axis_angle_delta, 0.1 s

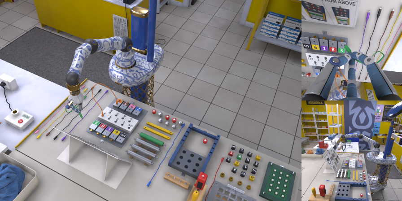R 672 41 1038, 2 2 -100, -39 -92 -2, 0, tips 0 -4 148, 6 4 149, -7 4 149. Base. Camera 1536 928 2382, -62 -29 -72, -46 88 4

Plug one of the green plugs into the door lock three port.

position: -2.7 0.9 -0.2; rotation: -0.51 0.16 0.85 17.6; gripper: 1.0; thumb: 0.0 1.6 -0.9; index: -1.8 -1.1 -1.2; middle: 1.8 -1.1 -1.2
base: 0.0 0.0 0.0
